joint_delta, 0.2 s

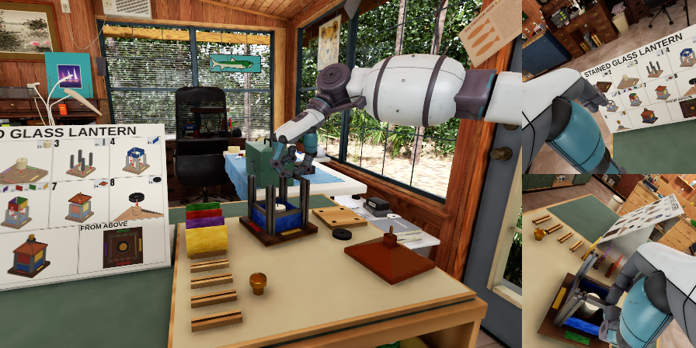R joints -36 119 77 76 134 -76 -65, 799 -403 132, 2 6 -100, 24 97 6, 0, tips 24 45 133, 27 68 135, 9 56 78. L joints 144 45 -69 103 78 -100 55, 740 171 348, 0 0 -100, -100 0 0, 119, tips 22 14 152, 30 -130 154, 6 -130 154. Torso joints 280. Base. Camera 319 20 311, 79 -55 -26, -57 -82 0

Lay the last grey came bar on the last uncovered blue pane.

R489497495505500514491500t501512494i502489493m500500500 B500500500
